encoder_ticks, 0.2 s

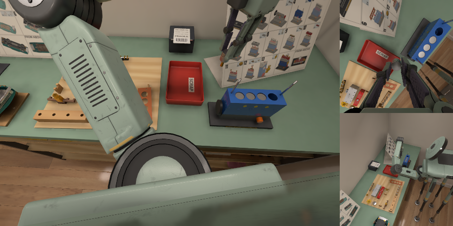R joints -30 119 58 109 51 107 -22, 515 -211 224, 0 0 -100, -94 -33 0, 24. Torso joints 557. Base. Head -8 61. Camera 221 -9 449, 48 -7 -88, -15 -99 0
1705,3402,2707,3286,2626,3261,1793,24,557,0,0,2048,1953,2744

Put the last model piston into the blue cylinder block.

1800,3417,2705,3261,2617,3265,1817,0,558,0,0,2048,1953,2744
